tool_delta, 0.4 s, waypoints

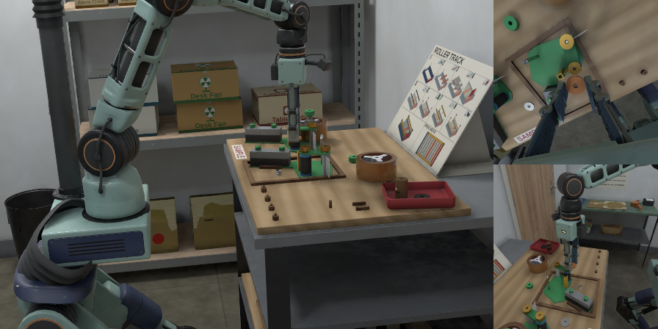R 93 480 1739, -1 100 0, -14 0 -99, 34. Base. Camera 614, -2 31 95, 100 5 0

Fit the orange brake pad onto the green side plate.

R555419499500501493494
